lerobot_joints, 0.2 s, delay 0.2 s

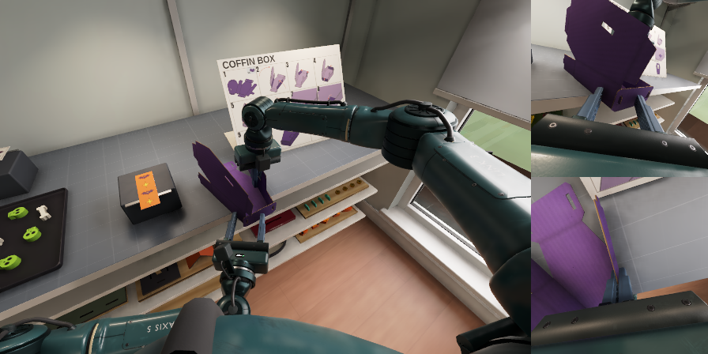R joints 83 21 -94 66 89 -79 -144, 564 -111 854, -1 5 -100, 16 -99 -5, 1. L joints 40 17 -96 102 -55 -73 -80, 441 -62 859, 95 -33 0, -33 -95 2, 56. Torso joints 374. Base. Head -14 43. Camera 109 -20 1307, 71 -18 -68, -25 -97 0
{"right_j1.pos": 82.6, "right_j2.pos": 20.6, "right_j3.pos": -94.1, "right_j4.pos": 65.6, "right_j5.pos": 88.9, "right_j6.pos": -79.2, "right_j7.pos": -144.2, "right_grip.pos": 1, "left_j1.pos": 39.6, "left_j2.pos": 17.0, "left_j3.pos": -96.5, "left_j4.pos": 101.8, "left_j5.pos": -54.8, "left_j6.pos": -72.8, "left_j7.pos": -80.2, "left_grip.pos": 51, "t1.pos": 374.3, "forward.pos": 0.0, "left.pos": 0.0, "turn_left.pos": 0.0, "pan.pos": -14.3, "tilt.pos": 43.1}

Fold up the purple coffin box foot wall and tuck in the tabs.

{"right_j1.pos": 82.5, "right_j2.pos": 20.5, "right_j3.pos": -94.1, "right_j4.pos": 65.5, "right_j5.pos": 89.1, "right_j6.pos": -79.4, "right_j7.pos": -144.7, "right_grip.pos": 0, "left_j1.pos": 40.3, "left_j2.pos": 17.8, "left_j3.pos": -96.0, "left_j4.pos": 101.5, "left_j5.pos": -54.4, "left_j6.pos": -71.7, "left_j7.pos": -79.5, "left_grip.pos": 51, "t1.pos": 374.2, "forward.pos": -0.1, "left.pos": 0.0, "turn_left.pos": 0.0, "pan.pos": -14.2, "tilt.pos": 43.0}
